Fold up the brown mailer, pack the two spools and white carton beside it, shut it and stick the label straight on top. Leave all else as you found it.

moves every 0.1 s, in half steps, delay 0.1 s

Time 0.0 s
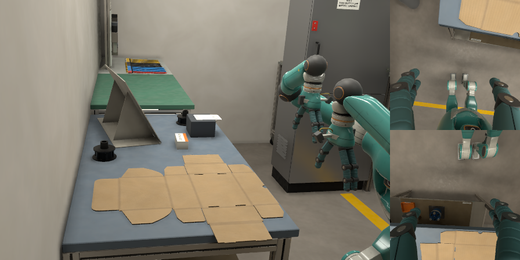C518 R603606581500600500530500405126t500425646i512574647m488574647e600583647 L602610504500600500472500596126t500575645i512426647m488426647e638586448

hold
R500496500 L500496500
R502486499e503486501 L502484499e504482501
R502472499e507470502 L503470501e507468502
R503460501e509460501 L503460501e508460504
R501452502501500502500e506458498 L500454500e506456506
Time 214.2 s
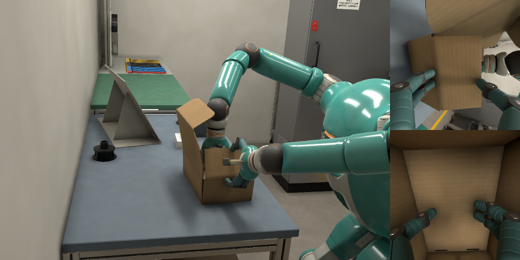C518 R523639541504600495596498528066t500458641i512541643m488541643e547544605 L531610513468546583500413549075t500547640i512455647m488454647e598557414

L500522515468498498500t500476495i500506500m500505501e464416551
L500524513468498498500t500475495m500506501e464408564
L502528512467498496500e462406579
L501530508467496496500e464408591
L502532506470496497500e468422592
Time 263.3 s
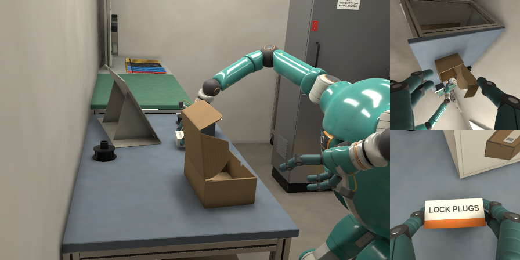C518 R492632630453588493485500599094t500443646i512554647m488554647e580551668 L564593460441556559420450467082t500551646i512452647m488451647e673563417

R501404497
R500410500
R500446500
R500482500
hold
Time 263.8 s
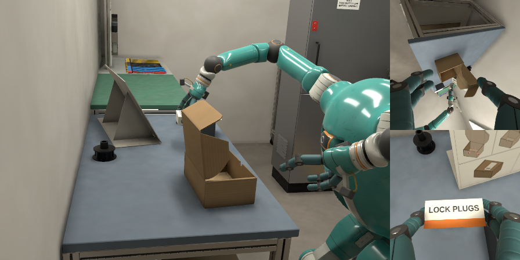C518 R492610630453588493485500599094t500443646i512554647m488554647e585547669 L564593460441556559420450467082t500551646i512452647m488451647e673563417

hold
R524498463500498500500
R550498425500496500500
R560498412500496500500
R559500414499496498500
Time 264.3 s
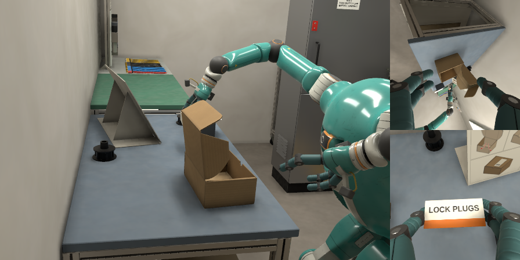C518 R499610620453588492483500599094t500443646i512554647m488554647e586546669 L564593460441556559420450467082t500551646i512452647m488451647e673563417

R559498414500496500500e489482487
R558498412500496500500e483476480
R556498411499496498500
R551500410499496498500
R544500408500494500500
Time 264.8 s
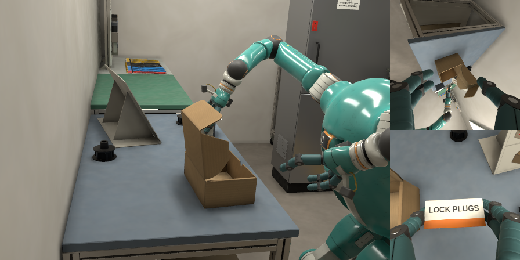C518 R514609596454588491480500598094t500443646i512554647m488554647e582542664 L564593460441556559420450467082t500551646i512452647m488451647e673563417

R539498404e450472442
R532498402500496500500e448466428
R525498400500496500500e447468418
R516498400500496500500e449474411
R511498398500496500500e452478408
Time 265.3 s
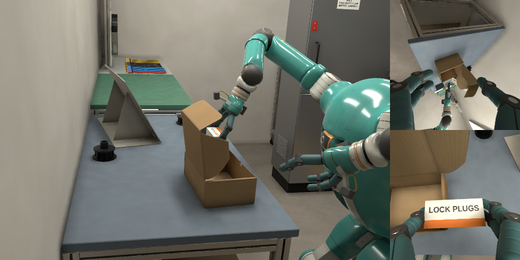C518 R524609568454588489476500597094t500443646i512554647m488554647e568534647 L564593460441556558420450467082t500551646i512452647m488451647e673563417

R511498398500496500500e457484405
R511500398500496500500e465488402
R511500396e472488400
R509498403
R506498441
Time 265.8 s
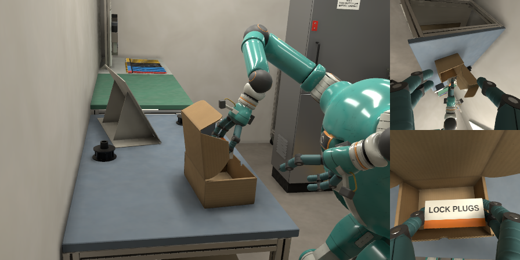C518 R527609540455588488473500596094t500443646i512554647m488554647e556530620 L564593460441556558420450467082t500551646i512452647m488451647e673563417

R503500482
hold
hold
hold
hold
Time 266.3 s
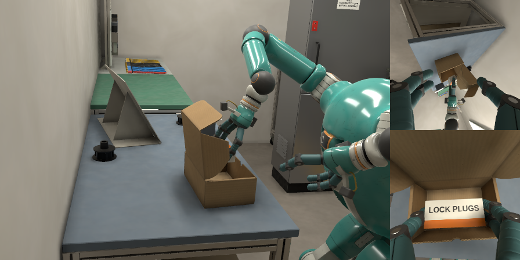C518 R527609535455588487473500596094t500443646i512554647m488554647e555529613 L564593460441556559420450467082t500551646i512452647m488451647e673563417

R484530495
R468560491
R458570488500498500500
R454564487e478542476
R456564487e479542475
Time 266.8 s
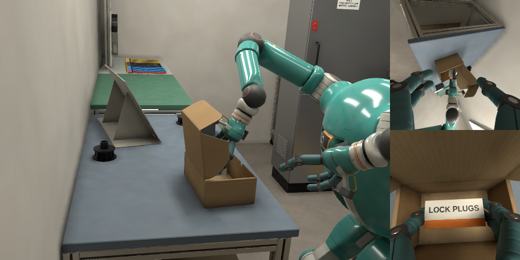C518 R520621533455589487473500596094t500443646i512554647m488554647e551536610 L564593460441556559420450467082t500551646i512452647m488451647e673563417

R460562487501498502500e482540476
R475550493
R491536499t500513501i500489500m500490500
R500522500t500504500i500496500m500497500
R500512500t500499500i500501500m500501500
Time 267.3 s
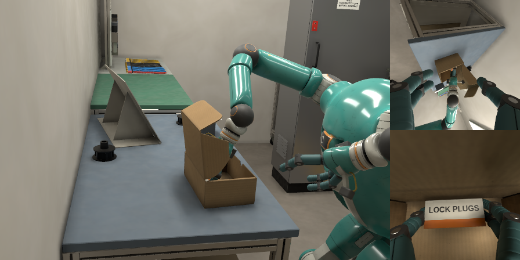C518 R514635531455588487472500596094t500443646i512554647m488554647e546546604 L564593460441556559420450467082t500551646i512452647m488451647e673563417

Rt500498500i500502500m500502500
Rt500497500i500503500m500503500
Rt500496500i500504500m500504500
Rt500495500i500507500m500506500
Rt500497500
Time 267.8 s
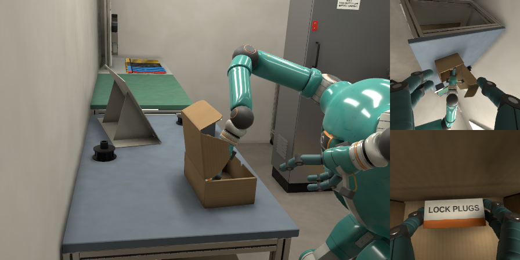C518 R513636531455588487472500596103t500438646i512558647m488558647e546547604 L564593460441556559420450467082t500551646i512452647m488451647e673563417

hold
R503494501i500501500m500502500
R511458503500502500500
R523422505500504500500
R542414514500506500500e527438525
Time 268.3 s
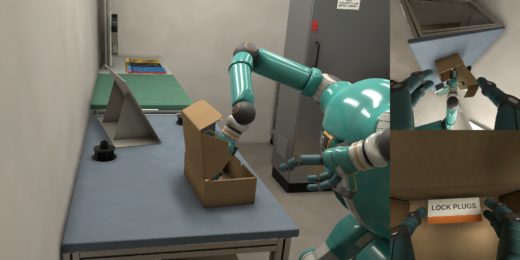C518 R515630531454588487473500596110t500436646i512563647m488563647e547545605 L564593460441556559420450467082t500551646i512452647m488451647e673563417

R560424523500506500500e530440528
R564432536499506498500e532446540
R559440553499506498500
R536456573499506498500 L500500500497500499500
R510474589501506497500t500505500i500496500m500497500
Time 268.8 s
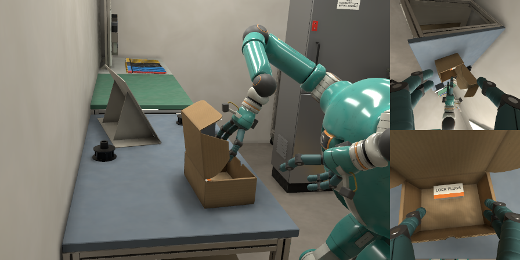C518 R530610542454588489478501598110t500436646i512563647m488563647e555530616 L564593460441556559420450467082t500551646i512452647m488451647e673563417

R489486598501506497500t500513500i500488500m500489500 L498500501500500500500
R478494602500506500500m500489500e539510597
R475500600500506500500i500488500m500489500e542516594 L500500500
R475498598500506500500t500504499i500488497m500489499e545522588
R468498596t500503500i500488494m500489496e547526582
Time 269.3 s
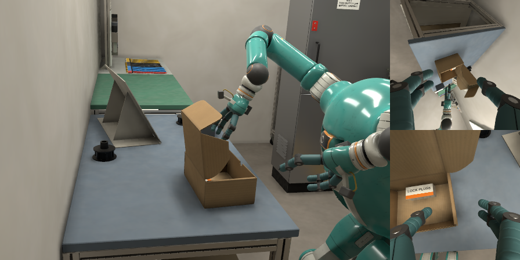C518 R525607569453588492483501599085t500448646i512550647m488551647e565531642 L564593460441556558420450467082t500551646i512452647m488451647e673563417

R463498594501504497500t500505500i500487488m500488491e547524569
R448496586501506497500t500508497i500493491m500487485
R434492576500506500500t500509494i500496493m500495493
R425494566501506502500t500509491i500497494m500496493 L500500500
R416492560501506502500t500508491m500499497
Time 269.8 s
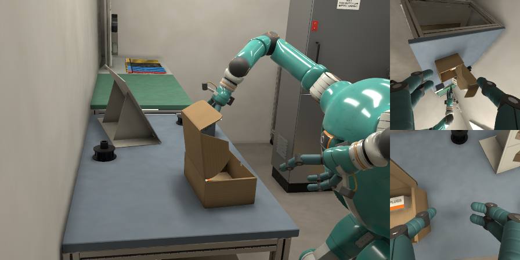C518 R511606592454588494488501599059t500458642i512535635m488534635e577538659 L564593460441556558420450467082t500551646i512452647m488451647e673563417

R411492549500506500500t500504494
R407492536500506500500t500503495e471500474
R402494515501506502500t500502495e457496457
R398494497501506504500t500502500i500499500m500499499e446500444
R397496487503506501500t500503502i500496500m500496499e438506432
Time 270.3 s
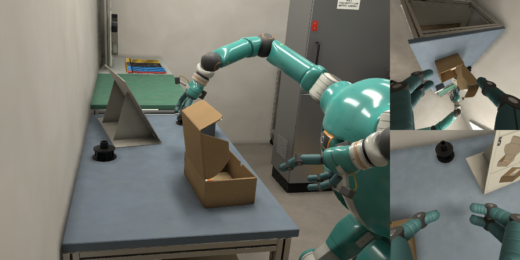C518 R486604602453588496493501600050t500465631i512532631m488532631e571540655 L564593460441556558420450467082t500551646i512452647m488451647e673563417

R398496482501506502500t500501499i500500501m500501500e439512427
R397496480501506502500i500501500m500501500
R403496480501506502500
R441498487
R482500495
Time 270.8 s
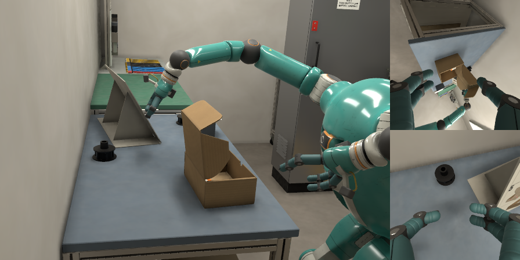C518 R459604598454589499498500600048t500467630i512532631m488532631e554544634 L564593460441556558420450467082t500551646i512452647m488451647e673563417

hold
hold
hold
B501497504
B503490510
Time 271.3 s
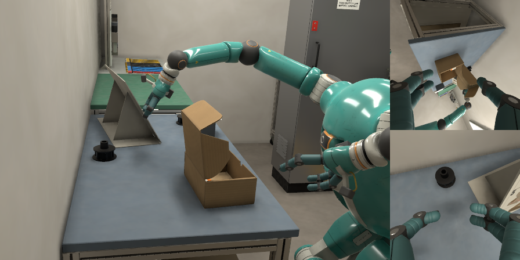C518 R458604597453588499499500600049t500467630i512532631m488532631e553545632 L564593460441556558420450467082t500551646i512452647m488451647e673563417

B505483518
B507478524
B509473530
B510470534
B511468536
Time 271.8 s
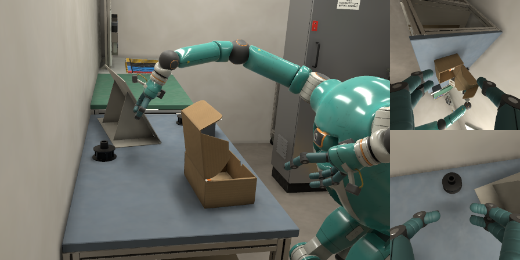C518 R450604591453588495490500600049t500467630i512532631m488532631e543545634 L567593463436556553423450460082t500551646i512452647m488451647e678563428

B511467537
B511467536
B510469534
B509473530
B507478525
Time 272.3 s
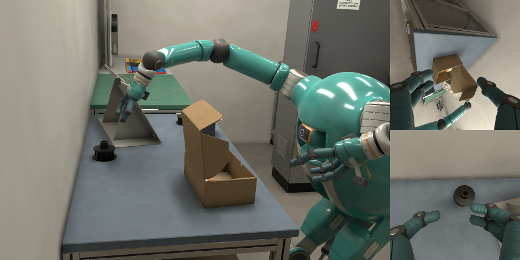C518 R439604582454588489478500598049t500467630i512532631m488532631e524545636 L571593469430556545428450451082t500551646i512452647m488451647e686563450

B505483519
B503489512
hold
hold
hold
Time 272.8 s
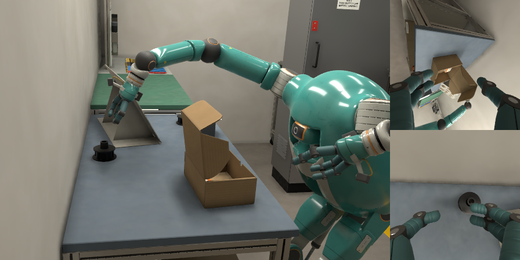C518 R434604577455588487472500596049t500467630i512532631m488532631e515545636 L572593473428556540432450447082t500551646i512452647m488451647e689563460

hold
hold
R480526517
R462550533
R454562540
